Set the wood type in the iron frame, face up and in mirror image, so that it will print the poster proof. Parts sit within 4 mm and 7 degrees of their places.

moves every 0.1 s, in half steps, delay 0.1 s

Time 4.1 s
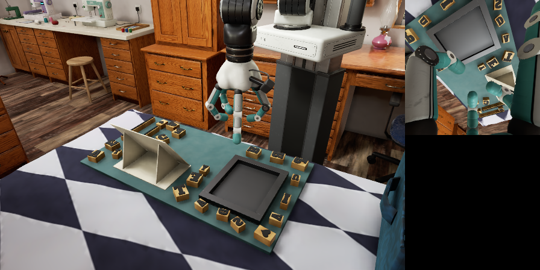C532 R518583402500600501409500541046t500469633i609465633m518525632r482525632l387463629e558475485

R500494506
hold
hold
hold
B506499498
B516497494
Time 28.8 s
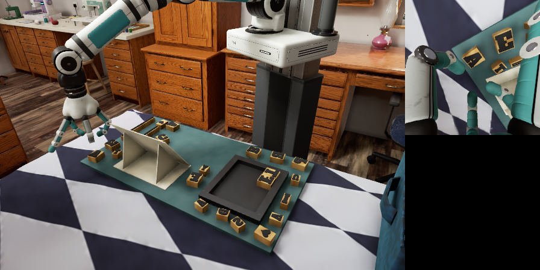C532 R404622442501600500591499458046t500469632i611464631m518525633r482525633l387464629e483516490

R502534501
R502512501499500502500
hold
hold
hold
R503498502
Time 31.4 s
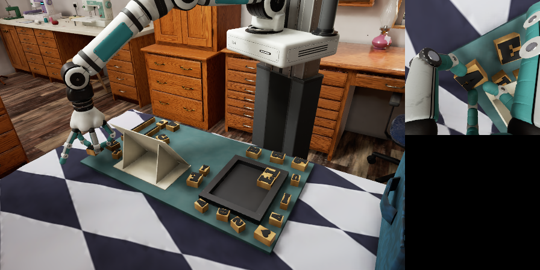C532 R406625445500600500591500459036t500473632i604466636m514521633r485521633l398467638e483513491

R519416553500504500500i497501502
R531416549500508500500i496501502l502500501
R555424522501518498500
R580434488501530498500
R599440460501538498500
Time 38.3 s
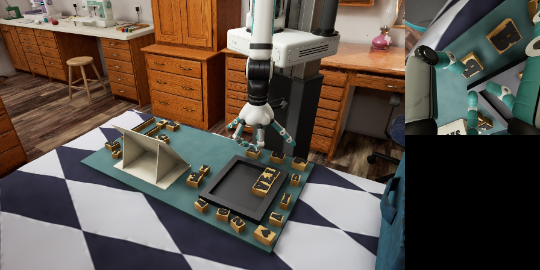C532 R538627440500600500447500415046t500469633i612464630m518525633r482525633l387463629e545468474

R499510504
R500520507
R500530507499500502500
R499534504
R500526503
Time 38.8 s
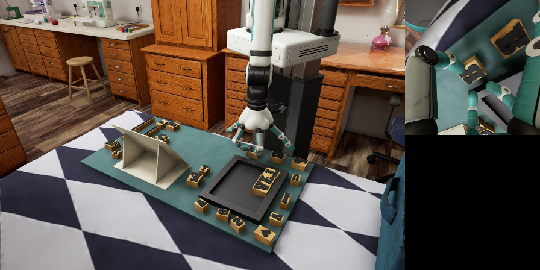C532 R538632441500600500447500415046t500469633i612464630m518525633r482525633l387463629e544471471

R500514503t500501500m499498500r501498500
R500506503t500504500m497495500r503495500
Rt500507500m495493500r505492500
R500500503t500510500m497496500r503495500
Rt500506500m497496500r504495500
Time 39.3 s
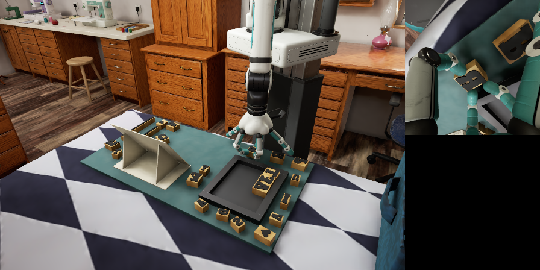C532 R538636441500600500447500415036t500473634i612464630m515521634r485521634l387463629e543475468

Rt500502498i499500501m499498498r501498498l501500501
Rt500502497i495501504m499497497r502496497l503501503
Ri494502505l505502504
R500494503i494502505r501497497l505502505
R500484503i494502504
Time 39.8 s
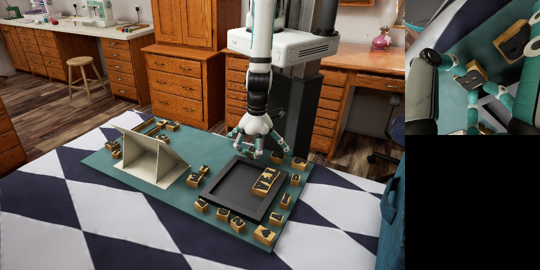C532 R538636441500600500447500415036t500473633i608465633m515521633r486521633l391465633e543475468

R500468500i495502504l505502504
R499454492i495502504m500498499r500498499l504501503
R496454470
R492464445i497501502l503501502
R488478417
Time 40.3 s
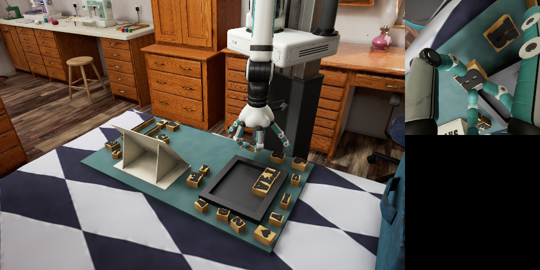C532 R537626435500600500447500415035t500473633i601468639m514521632r486521633l396466637e545469473

R484486398
R483492390r500497499l503501502
R482496387
R484502388
R485506391498502499500
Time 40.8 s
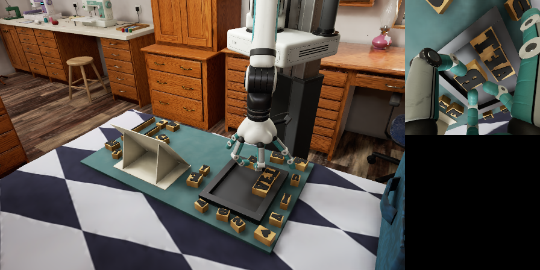C532 R533625409500600500447500415035t500473633i600468639m514521632r486521633l400468639e544476467

R485508401
R486508414
R492506443
R496502470499500502500
R499498492
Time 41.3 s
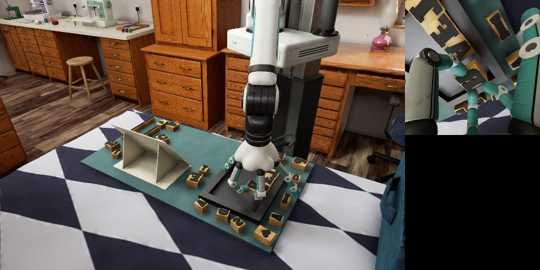C532 R529627387500600500446501416035t500473633i600468639m514521632r486521633l400468639e543491457

Rm501497500r499497500
hold
hold
R502498504501500498500
R504498505502500497500
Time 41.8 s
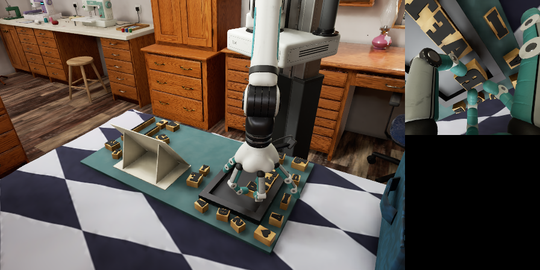C532 R529627386500600500446500416036t500473633i600468639m515521633r485520634l400468639e543492457

R504502508506502495500
R504508508507502493500
R503520507506502495500
R503528507
R504524505
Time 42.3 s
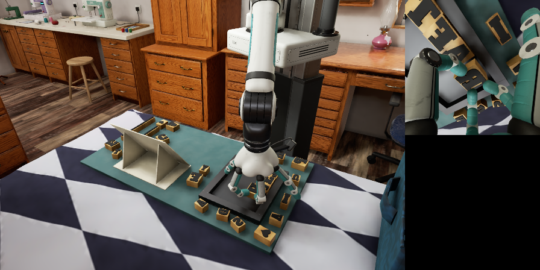C532 R530630387505600505445507417036t500473633i600468639m515520633r485520634l400468639e542495455

R505514503m500498499r500498499
R505506503t500501500m500499500r500499500
R507502505t500499500m500501500r500501500
Rm501501500r499501500
Rt500498500r499501500
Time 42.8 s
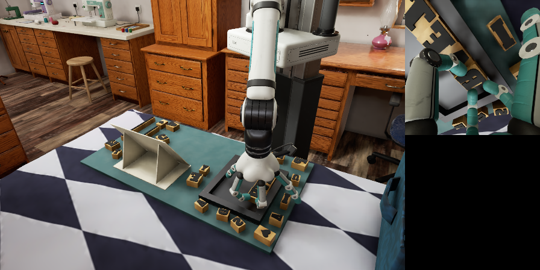C532 R531634388505600505445507417036t500473633i600468639m515521634r485521634l400468639e542498454

Rt500498500m501502500r499501500
Rt500496500m502503500r498503500
Rt500496501r498502500
Rt500496501
Rt500496501m502502500r498502500
R500494503t500496501m501501500
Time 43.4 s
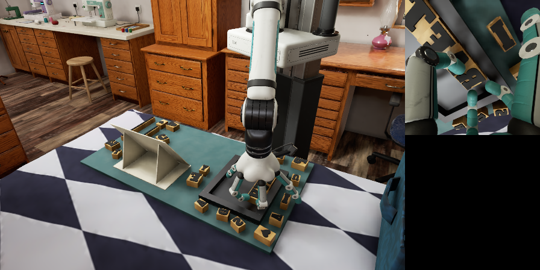C532 R531634388505600505445507417044t500469633i600468639m518524633r482524634l400468639e542498454

R500488503r499501500
R499474504500500500500t500500499i503499498m500501500r499501500l497499498
R493464510t500503499i508497494r500501499l492497494
R476464527500504500500i510497493m500500499l490497492
R456472547502508501500i509497493r501500499l491497493
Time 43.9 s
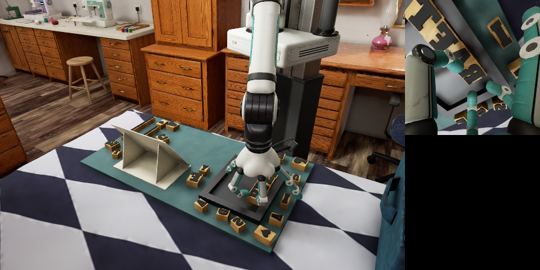C532 R531629388505600505445507417048t500467633i602467638m519525634r481525634l398467638e542494456

R438480566502510501500t500501500i506498495l494498495
R427486578500512503500l496499497
R421490586500514503500i503499497
R420492588502514501500
R418496587502512501500
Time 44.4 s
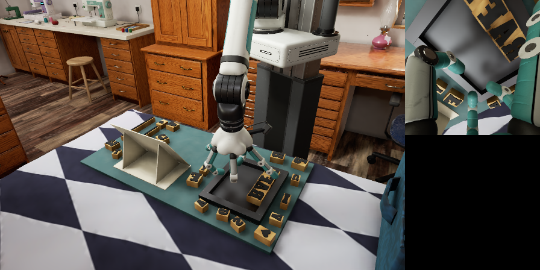C532 R514625406504600505437507422046t500469633i610464632m518525633r482525633l388464630e533484464

R418498587500512503500i503499497
R421498586500514503500
R421498586500514503500
R418498587500512503500
R418498587500512503500
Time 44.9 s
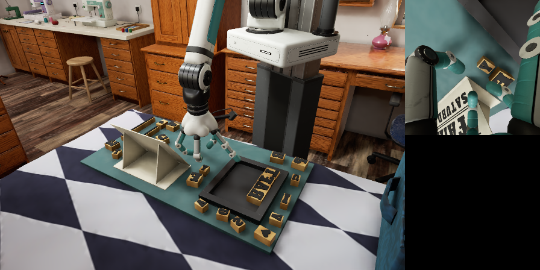C532 R493625428503600505428506431046t500469633i611464631m518525633r482525633l388464630e521478474

R420498585502514504500
R421500586503514502500
R421504586502514501500
R420506585500514503500
R426508580500512503500
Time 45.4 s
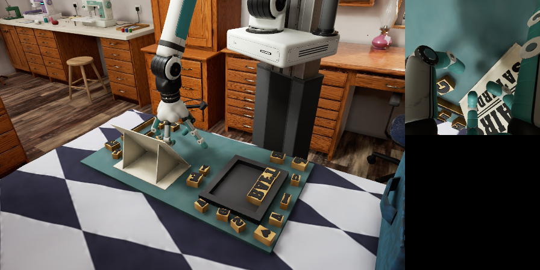C532 R471625451503600506420506440046t500469633i611464631m518525633r482525633l388464630e508476486

R436508570500510503500
R457506546500506503500
R477502525500504503500
hold
R499498504
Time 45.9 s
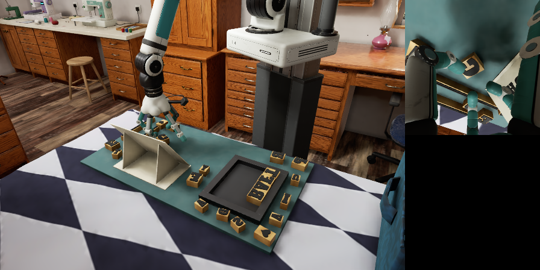C532 R457627466501600505416504446046t500469633i611464631m518525633r482525633l388464630e500478494

hold
hold
R502504504
R502512504
R504528505
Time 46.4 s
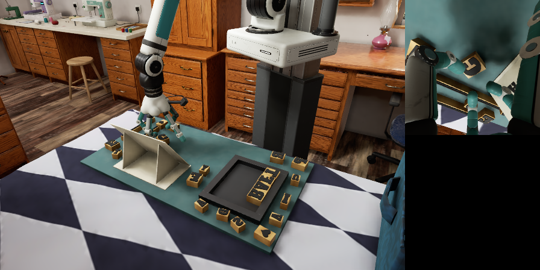C532 R457628466501600506415504447046t500469633i611464631m518525633r482525633l388464630e499479494

R505538503
R503532502
R500520503i502499498m499499500r501498500
R500508503t500504500m497496500r503495500
Rt500507500m495493500r505493500
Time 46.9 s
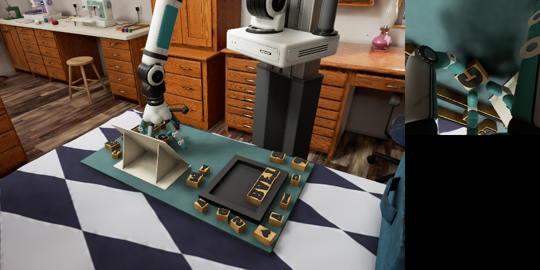C532 R457636467501600506415504447045t500469633i611464631m518525633r482525633l388464630e497483492

R502500501t500510500r503496500
Rt500506500r503496500
Rt500502498m499498498r501498498
Rt500502497i498501502m499497497r502496497l502500502
R499500502i496501504l504501504
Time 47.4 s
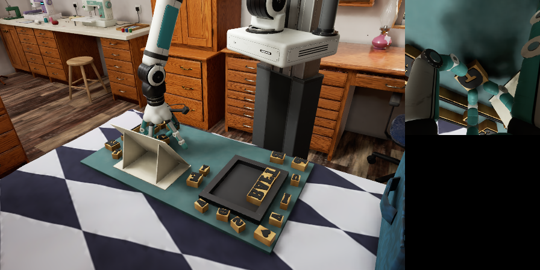C532 R457636467501600506415504447036t500473633i612463630m515521634r485521634l388464630e497483492

R500492503i495502505r501497498l505501505
R500482503i495501504l505502504
R503466500
R507452493
R523450472
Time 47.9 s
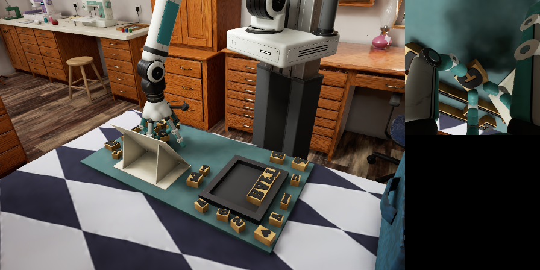C532 R457631466501600506415504447036t500473632i604466637m515521632r486521633l397467638e498481492

R539458449
R555468426
R564472413
R569474407
R571476408500498500500
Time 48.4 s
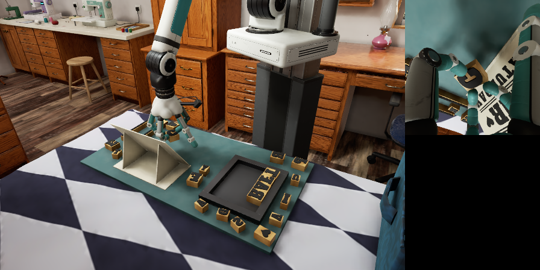C532 R470622448501600506415504447036t500473632i603466638m515521632r486521633l398467639e508475487

R572482409500492497500i502500498m501498499r499497499l496499497
R573488407498488499500
R573496407498484499500
R573500407498480499500
R574504410498480499500
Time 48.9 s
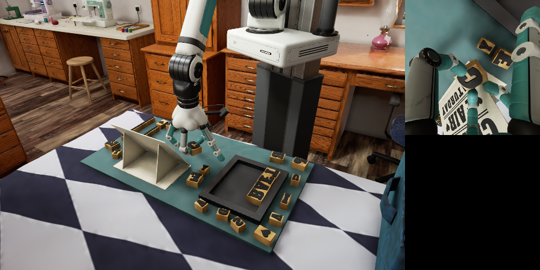C532 R489619423500600506421504439036t500473633i601467639m515521632r485520633l397467638e521476476

R574508410498480499500
R574512410500480500500
R573512407500478500500
R573516407498478499500
R574518410498480499500
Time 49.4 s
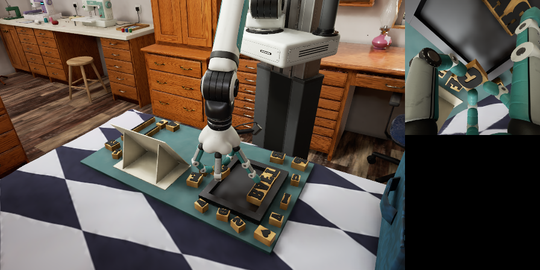C532 R509622398499600507434505425036t500473633i600467640m515521632r485520633l396467637e532486463

R569520417498482499500
R559518427497484500500
R539512452497490500500
R522506476498494499500
R509500491
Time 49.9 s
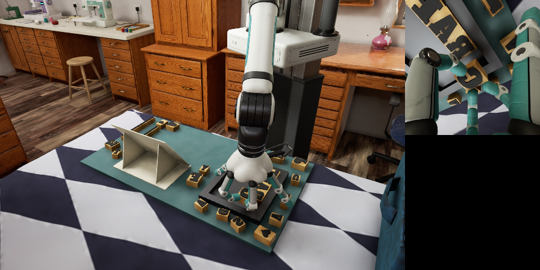C532 R523627379498600506445504416036t500473633i600467640m515521632r485520633l396467637e540500454

hold
hold
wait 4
R499496504
hold
hold
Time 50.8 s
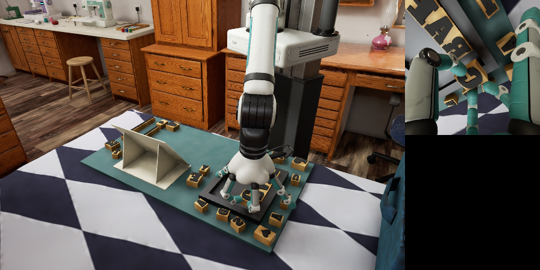C532 R524627378499600506446505416036t500473633i600467640m515521632r485520633l396467637e541501453

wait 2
R504498505501500498500
R506502509502500497500
R505506511502500497500
R503512510
R503514507501500498500
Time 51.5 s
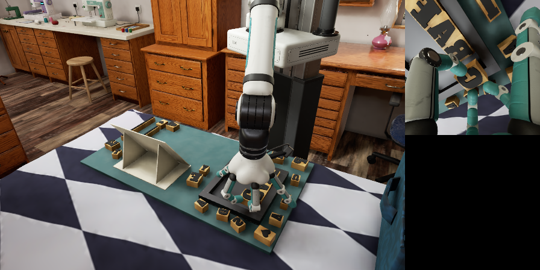C532 R525628379501600507446507416036t500473633i600467640m515521632r485520633l396467637e541501453

R504510505
R502502504
R503498507
R503498507
R502500504
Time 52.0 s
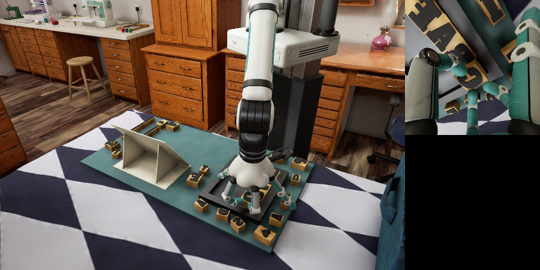C532 R525630381501600508446508416036t500473633i600467640m515521632r485520633l396467637e540502453

R500504503
R500508503
R500512503
R502510501
R503506500i504499497m501498500r499498499l499499499
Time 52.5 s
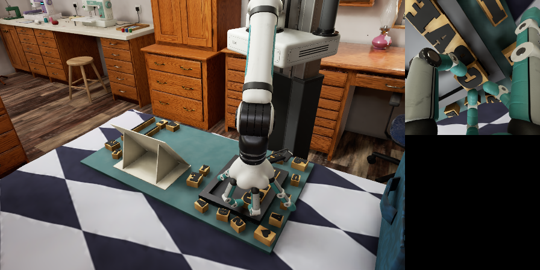C532 R525633381501600508446508416036t500473633i600467640m515521632r485520633l396467637e540504452

Rt500501500i501500499m500499500r500499500l499500500
R504500501t500499500i501500500m500501500r500501500
Rm500501500r500501500
Rt500498500m501501500r499501500l499500500
Rt500498500m501502500r499501500
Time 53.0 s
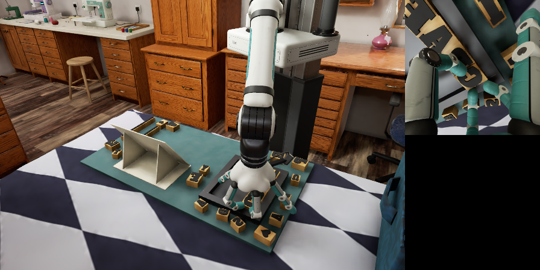C532 R526634380501600508446507416037t500473632i600468640m515521632r485521633l397467637e541505452

Rt500497500i499500501m502502500r498502500l501500501
Rl501500501
Rt500497501m501501500
R500496503i501500500
R500492503
R500486503i512496490m499499500r501498500l490496491
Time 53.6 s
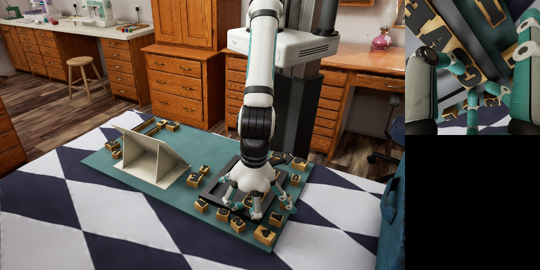C532 R526634380502600508446508416043t500469632i600468640m517523633r483523633l397467638e541505452

R499472504t500504500i513496489m497496500r503496500
R493460510500496500500t500508500m495493500r503496500
R477454528498486499500t500511500m497496500r503496500
R460454550498476499500t500506500m497496500r503495500
R440454570497468498500t500505500m498497500
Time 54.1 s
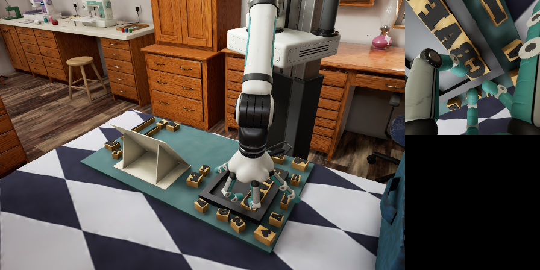C532 R524627383501600508450507414032t500475633i611465632m514519633r486519633l390464632e540498455

R428456584497462498500t500501499i502499498m499498499r501498499
R423460590498458499500t500503498i499500501m498497498r502498498l501500500
R422468592498456499500t500500499i502499498m499500500r501500500l498499498
R422478592500456497500t500502499i500500499m499499499r502498499l498500498
R422486592498456499500i498500502l499500499
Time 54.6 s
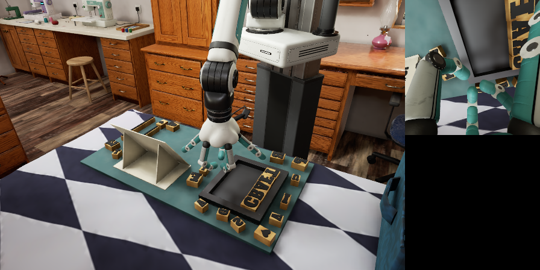C532 R505616404501600505483505402022t500480632i611464631m511515632r489516632l392464633e531481467

R423490590498456499500i496501503l502501501
R425488591498456499500t500499501i503499497m501501501r500500501l496499496
R423488590498456499500t500499501m500500501r499501501l496499496
R423490590497456500500l495498496
R423490590499456502500l497499497
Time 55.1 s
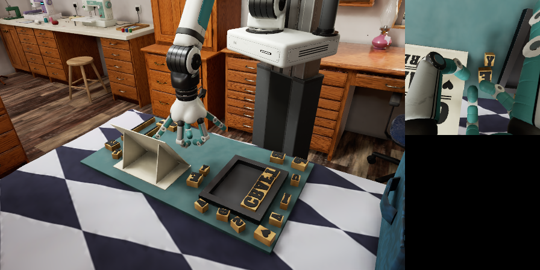C532 R485614427501600503523503403022t500481632i611464631m511516632r490515632l393465635e520472480

R425492591500458500500
R423494590500458500500l496499497
R422500592497456500500
R422508592497456500500
R423518590499456502500
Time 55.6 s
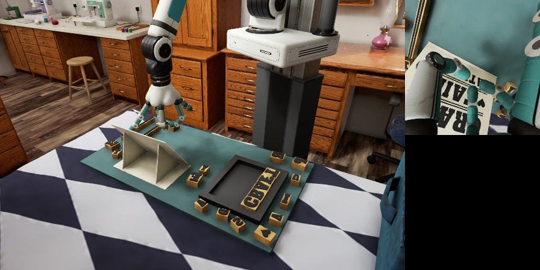C532 R464613451501600501559501419022t500481632i613463629m511515632r489515633l392465634e510469492

R425528581499458502500l496499496
R427536568499464502500
R435544540499474502500
R446548513499484502500l498499498
R465538497
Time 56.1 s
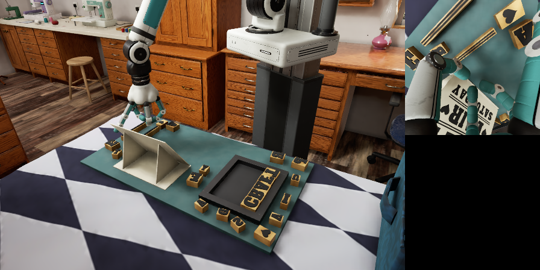C532 R445621470500600500583499444022t500481632i613463629m511515632r489515633l390465632e497476500

R483522493
R496508495l496499496
hold
hold
Rl496498496
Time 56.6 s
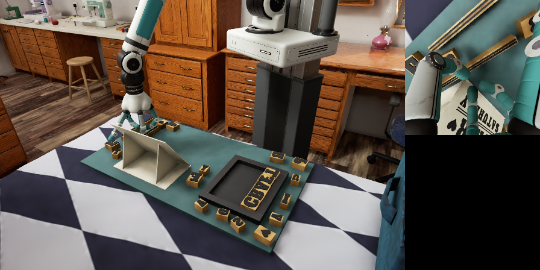C532 R440627469500600500584500446022t500481632i613463629m511515632r489515633l390465632e493482499

hold
hold
Rl498499498
Rl499500499
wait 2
R502504501
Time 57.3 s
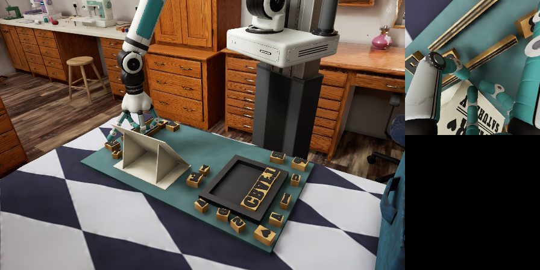C532 R440627469500600500584500446022t500481632i613463629m511515632r489515633l387463629e493482499

R500514503
R502530504
R502540504
R502534504
R500520503
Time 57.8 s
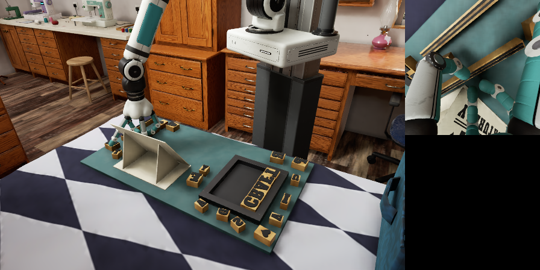C532 R440634469500600500584500446022t500481632i613463629m511515632r489515633l387463629e491486498

hold
R502502501
Rt500501500m499499500r501499500
Rt500505500m497496500r503496500
hold
